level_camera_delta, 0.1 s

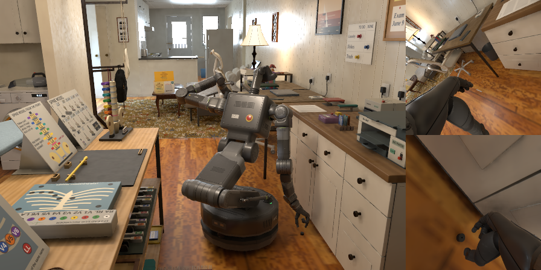R 651 1228 2029, -9 97 -23, 99 11 8, 25, tips 15 19 124, 15 74 126, 6 44 74, -10 40 66, -21 39 59. L 184 475 2601, -4 100 2, -57 -1 -82, 96, tips 15 12 123, 21 -106 124, 4 -106 125, -13 -107 122, -28 -104 102. Base. Camera 1297, 0 27 96, 100 2 0

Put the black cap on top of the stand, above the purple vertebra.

R501503500500500500498t500503500i500497500m500500500r500500500l500500500 L500500500
